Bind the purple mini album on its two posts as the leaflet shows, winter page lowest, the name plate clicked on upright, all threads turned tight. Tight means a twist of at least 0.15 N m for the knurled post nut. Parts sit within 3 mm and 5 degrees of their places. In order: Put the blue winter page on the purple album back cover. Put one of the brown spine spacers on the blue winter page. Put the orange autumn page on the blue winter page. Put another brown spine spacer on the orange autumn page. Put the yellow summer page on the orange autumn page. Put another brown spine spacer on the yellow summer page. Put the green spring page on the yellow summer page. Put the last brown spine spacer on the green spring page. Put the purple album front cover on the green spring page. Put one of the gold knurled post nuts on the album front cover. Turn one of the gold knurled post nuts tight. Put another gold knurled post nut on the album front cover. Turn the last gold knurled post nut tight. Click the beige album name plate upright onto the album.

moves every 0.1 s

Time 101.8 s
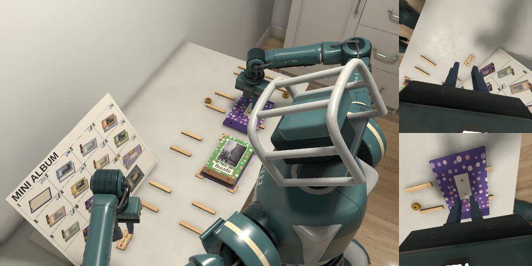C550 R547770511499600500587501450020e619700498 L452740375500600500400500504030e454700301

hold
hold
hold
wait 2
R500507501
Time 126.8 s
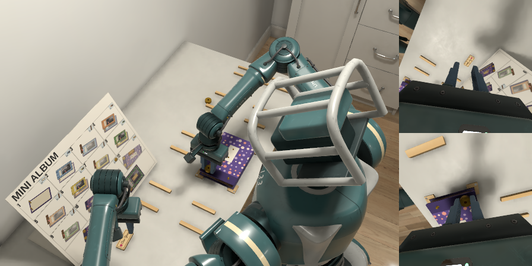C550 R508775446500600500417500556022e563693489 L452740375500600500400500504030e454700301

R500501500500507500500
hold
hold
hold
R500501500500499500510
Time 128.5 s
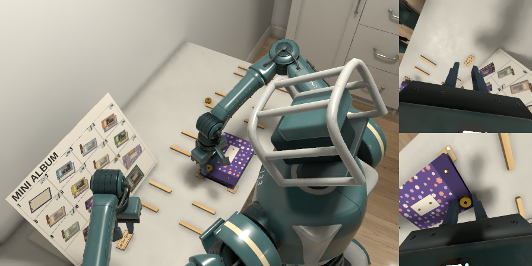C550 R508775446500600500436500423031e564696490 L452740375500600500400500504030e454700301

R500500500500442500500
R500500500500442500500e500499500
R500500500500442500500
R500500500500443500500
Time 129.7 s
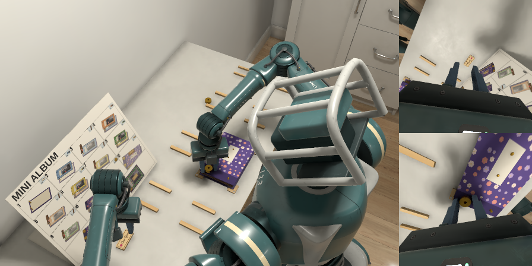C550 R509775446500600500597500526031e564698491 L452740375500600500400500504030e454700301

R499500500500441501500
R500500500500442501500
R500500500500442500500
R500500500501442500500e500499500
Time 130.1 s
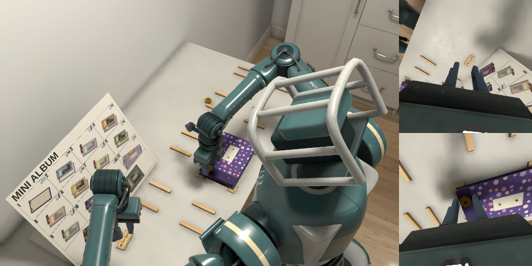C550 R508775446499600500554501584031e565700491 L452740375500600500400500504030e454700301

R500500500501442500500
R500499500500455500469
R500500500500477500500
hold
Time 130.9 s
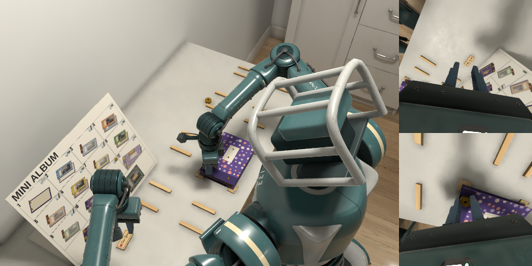C550 R508774446500600500506500600022e565700491 L452740375500600500400500504030e454700301

R500501500500557499500
R500501500500558500500
R500501500500558500500
R500501500500558500500e500497500
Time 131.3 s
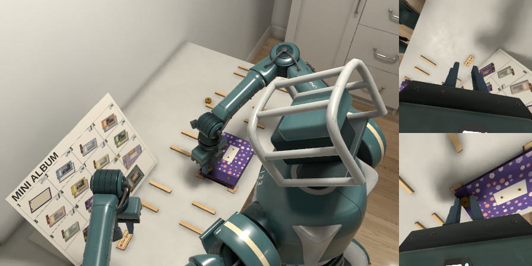C550 R508774446500600500578500563022e564699491 L452740375500600500400500504030e454700301

R500501500500558500500
R500501500499558500500
R500501500499558500500
R500501500500557500500e499496499
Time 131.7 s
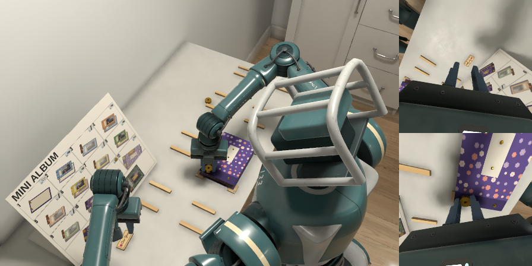C550 R508774446500600500598500482022e564698491 L452740375500600500400500504030e454700301

R500501500500557500500
R500501500500558500500
R500501500500558500500
R500501500499558500500
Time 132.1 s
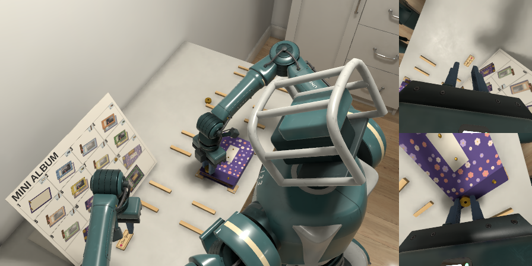C550 R508774446500600501552501415022e564697491 L452740375500600500400500504030e454700301

R500501500499558500500e499497499
R500501500500557500500
R500501500500557499500
R500501500500558499500
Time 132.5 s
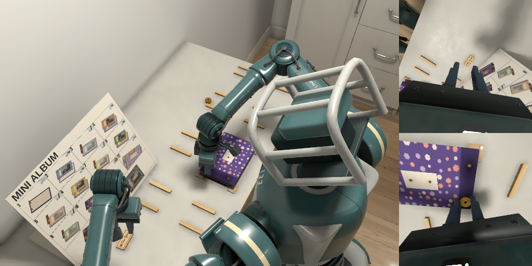C550 R508774446500600500471500404022e564696490 L452740375500600500400500504030e454700301

R500501500500558500500e501496500
R500501500500559500500
R500501500500557500500
R500501500499558500500
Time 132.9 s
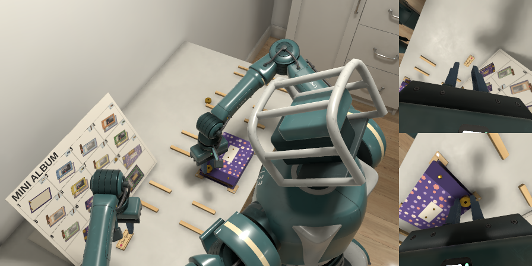C550 R508775446500600500414500449022e563695490 L452740375500600500400500504030e454700301

R500501500499557500500e500494499
R500501501500558500500
R500501501500557499500
R500501501500545500500
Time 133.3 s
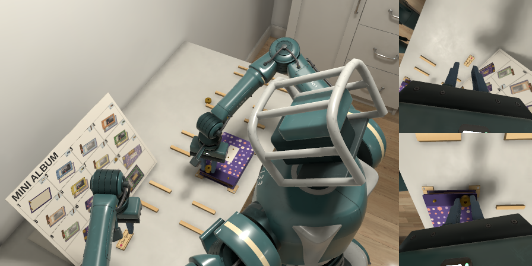C550 R508775446500600500408500539022e563693489 L452740375500600500400500504030e454700301

R500501500500524500500
hold
hold
hold
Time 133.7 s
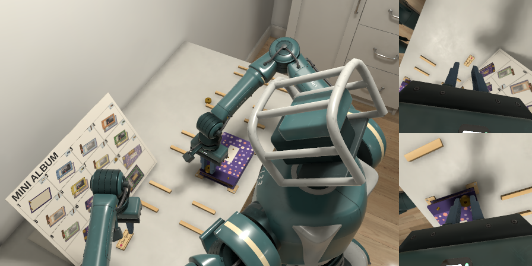C550 R508775446500600500418500558022e563693489 L452740375500600500400500504030e454700301

R500501501500499500510
R500501501500499500509
hold
R500500500500500500500
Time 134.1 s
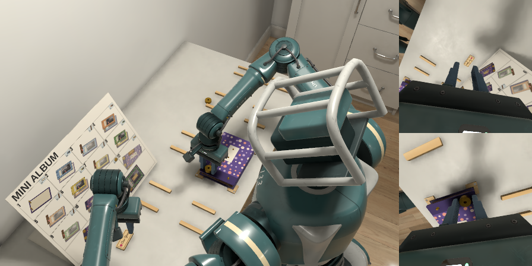C550 R508775446500600500418500557031e563693489 L452740375500600500400500504030e454700301

R500499499500488500500
R500500499500465500500
R500500500500448500500
R500500501500443500500
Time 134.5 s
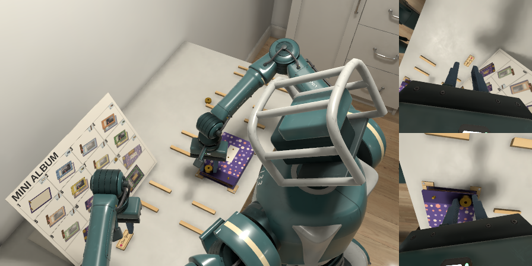C550 R508775446500600500401500517031e563694490 L452740375500600500400500504030e454700301

R500500500500443500500
R500500500500442500500e501500501
R500500500500443501500
R500500500500442501500
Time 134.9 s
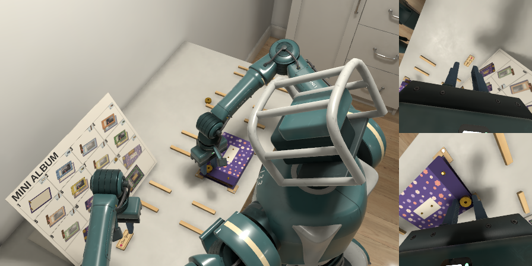C550 R508775446500600500421500438031e564695490 L452740375500600500400500504030e454700301

R500500500500442500500
R500500500501442500500
R500500500500442500500
R500500500500442500500e500500500
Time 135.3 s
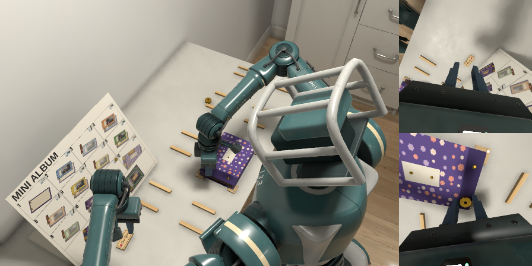C550 R509775446501600500505500400031e564697490 L452740375500600500400500504030e454700301

R500500501500443501500
R500500500500442501500
R500500500500442500500
R500500500500443500500
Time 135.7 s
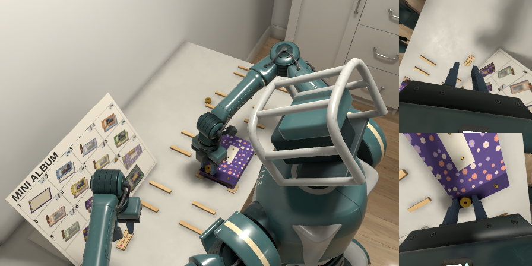C550 R508775446500600500578500438031e564698491 L452740375500600500400500504030e454700301

R500500500500442500500e500500500
R500500500500442500500
R500500499500443500500
R500500500500442500500
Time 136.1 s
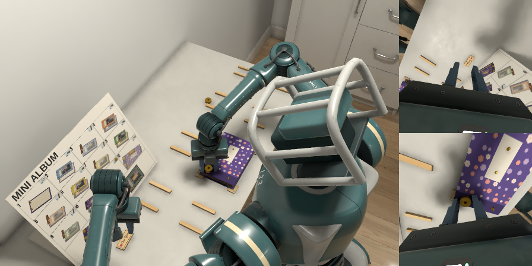C550 R508775446500600500600500506031e564699491 L452740375500600500400500504030e454700301

R500500500500442500500
R500500500500442500500e500500500
R500500500500442500500
R500500500500442501500
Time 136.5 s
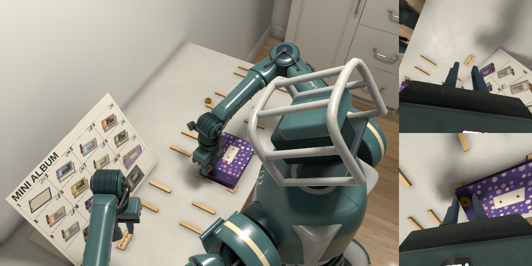C550 R508775446500600500552500585031e564699491 L452740375500600500400500504030e454700301

R500500500500443500500
R500500500500442500500
R499500500500455500469e500498500
R500500500500478500500
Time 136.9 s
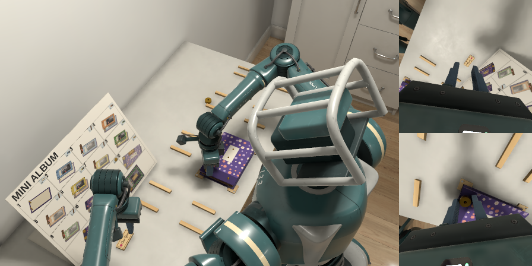C550 R508775446500600500484500599026e565700491 L452740375500600500400500504030e454700301

R500500500500494500500
hold
hold
hold
R500500500500513500500
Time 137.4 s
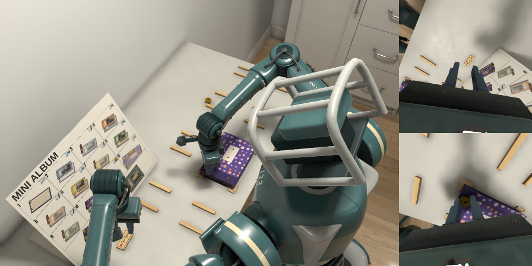C550 R508775446500600499484501599022e565699491 L452740375500600500400500504030e454700301

R500500500500535500500
R500500500500551500500
R500500500500557500500
R500500500500558500500e499497499
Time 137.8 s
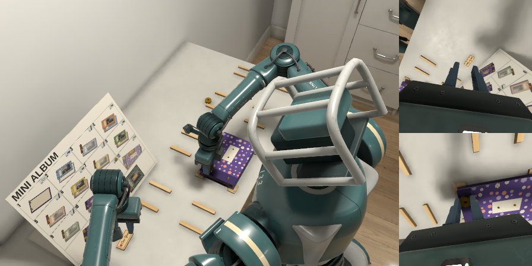C550 R508775446500600500554500584022e565700491 L452740375500600500400500504030e454700301

R500500500500559500500
R500500500500558499500
R500500500500558499500
R500500500500558500500e499496499
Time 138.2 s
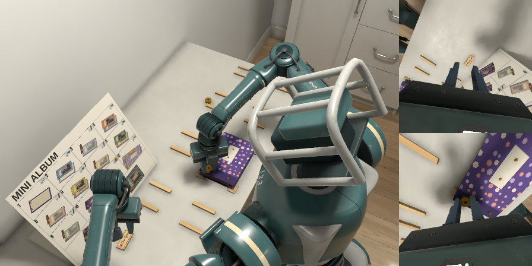C550 R508775446500600500599500515022e564699491 L452740375500600500400500504030e454700301

R500500500500558500500
R500500500500557500500
R500500500500557500500
R500500500500558500500e499496499
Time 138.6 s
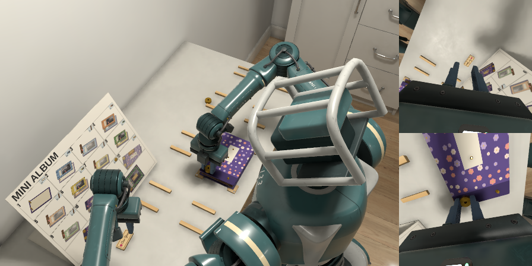C550 R508775446500600501577501436022e564698491 L452740375500600500400500504030e454700301

R501500500499558500500
R501500500499559500500
R500501500500558500500
R500501500500558499500e500497500
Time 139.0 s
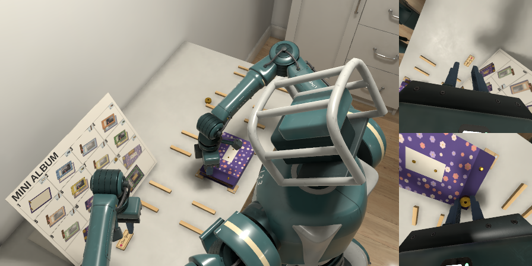C550 R508775446500600500503500400022e564697491 L452740375500600500400500504030e454700301

R500501500499558499500
R500501500499558500500
R500501500500558500500e499496499
R500501500500558500500
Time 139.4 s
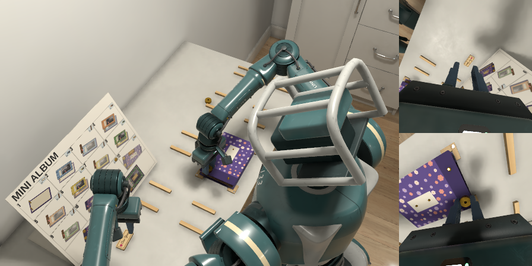C550 R508775446500600500427500432022e564696490 L452740375500600500400500504030e454700301

R500501500500559500500
R500501500499558500500
R500501500499558500500e500495499
R500501500500558500500
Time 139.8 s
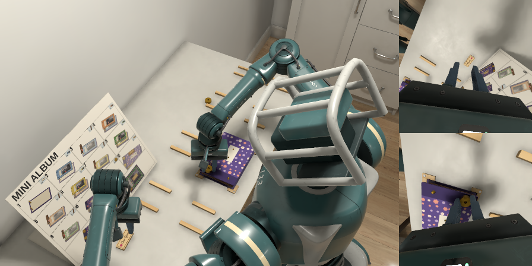C550 R508775446500600500400500510022e563695490 L452740375500600500400500504030e454700301

R500501500500558499500
R500501500500545500500
R500501500500523500500
hold
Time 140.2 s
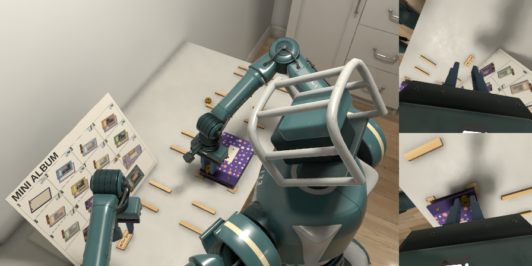C550 R508775446500600500418500557022e563694489 L452740375500600500400500504030e454700301

hold
R500501500500499500510
R500501500500499500509
R500500500
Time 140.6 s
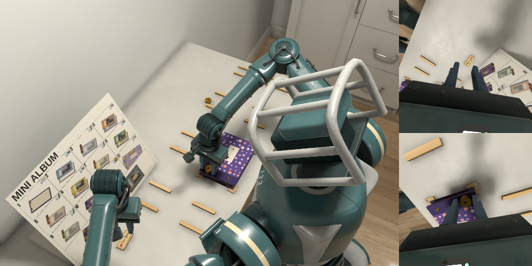C550 R509775446500600500418500558031e563694489 L452740375500600500400500504030e454700301

R500499500500500500500
R500499500500496500500
R500500500500477500500
R500500500500455500500
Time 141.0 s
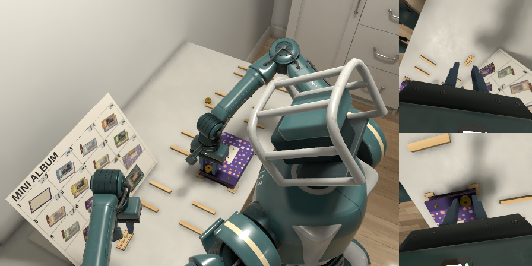C550 R509775446500600500407500538031e563694490 L452740375500600500400500504030e454700301

R499500500500445500500
R500500500500443500500e501501501
R500500500500442500500
R500500500500443500500
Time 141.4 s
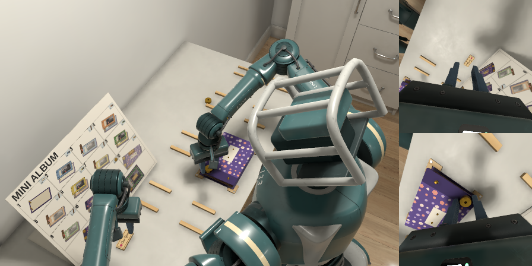C550 R508775446500600500410500457031e563695490 L452740375500600500400500504030e454700301

R500500500500442500500
R500500501500441501500
R500500500500442501500e500501500
R500500500500443500500
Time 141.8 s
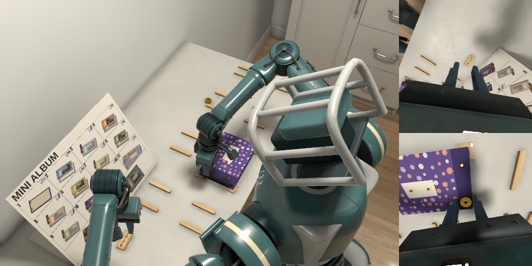C550 R509775446500600500473500404031e564697490 L452740375500600500400500504030e454700301

R500500500500442500500
R500500500500442500500
R500500500500442500500
R500500500500442500500e500500500
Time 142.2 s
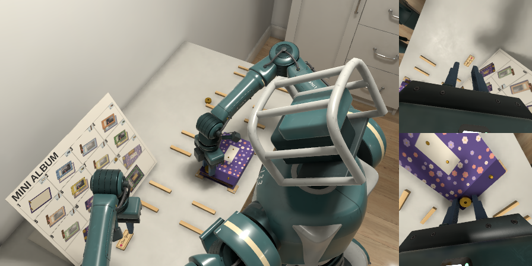C550 R509775446500600500546500411031e564698491 L452740375500600500400500504030e454700301

R500500500500443501500
R500499500500443501500
R500500500500443500500
R500500500500442500500
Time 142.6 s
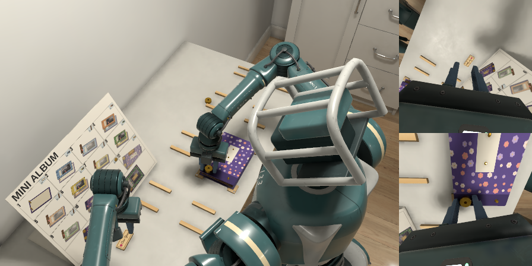C550 R509775446500600500599500485031e564699491 L452740375500600500400500504030e454700301

R500500500500441500500e500500500
R500500500500443500500
R500500500500442500500
R500500500500442500500
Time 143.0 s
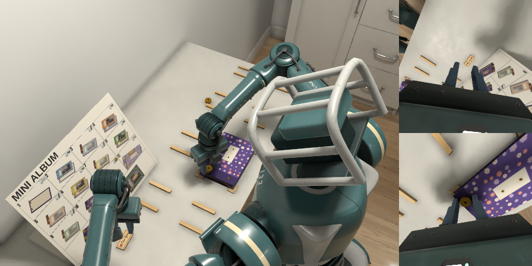C550 R508775446500600500577500564031e565699491 L452740375500600500400500504030e454700301

R500500500500442500500
R500500500500442501500e499499499
R500500500500443501500
R500500500500446500469
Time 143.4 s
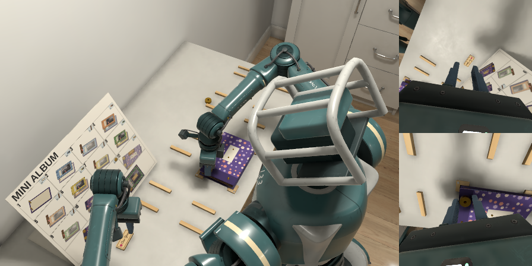C550 R509775446500600499504501600031e565699491 L452740375500600500400500504030e454700301

R500500500500465500500
hold
R500500500501498500500
R500500500501503500500
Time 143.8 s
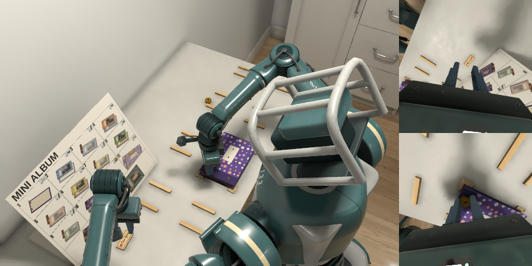C550 R508775446500600500483500599022e565700491 L452740375500600500400500504030e454700301

R500500500500522500500
R500500500500542500500
R500500500500552500500e499498499
R500500500500554500500
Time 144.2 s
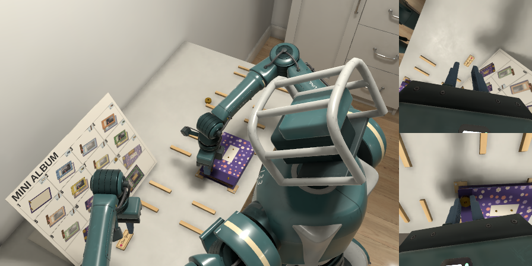C550 R508775446500600500532500595022e564700491 L452740375500600500400500504030e454700301

R500500500500554500500
R500500500500554500500
R500500500500554500500e499496499
R500500500500553500500
